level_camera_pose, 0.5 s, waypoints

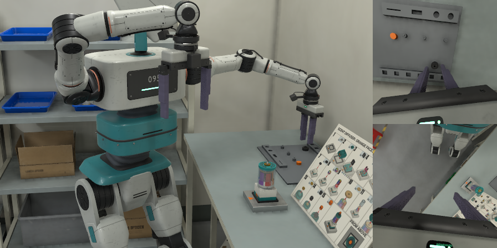R 2 348 1179, 0 100 0, 78 0 62, 128. L 539 674 1843, 0 100 0, -38 0 92, 40. Base. Camera 1514, 0 31 95, 100 -1 0
R500587545500600500578500562128 L635669711500600500462500592040 B500500500

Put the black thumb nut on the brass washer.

L635678711500600500462500592040
